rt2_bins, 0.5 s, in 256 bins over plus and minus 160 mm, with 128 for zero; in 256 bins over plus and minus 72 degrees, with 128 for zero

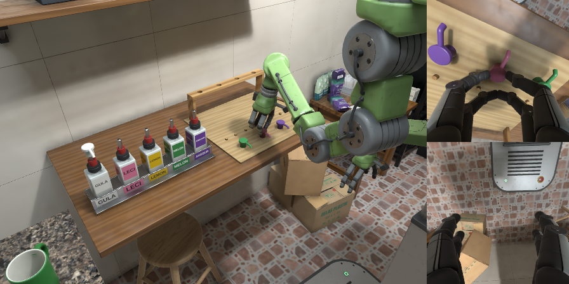R 252 -188 713, 0 0 -100, 0 100 0, 126, tips 18 -74 147, 18 74 147, -18 74 147, -18 -74 147. L 502 135 953, 17 8 -98, -42 91 0, 23, tips 18 19 145, 18 -20 146, -18 -5 139, -18 4 140. Base. Camera -244 773 1584, 70 -41 -58, -53 -85 -3

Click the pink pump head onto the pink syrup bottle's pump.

0 128 128 128 128 128 128 0 128 128 128 128 128 128 128 128 128 128 128 128 126 154 173 128 128 128 239 128 128 128 128 128 128 128 127 129 128 128 128 128 128 128
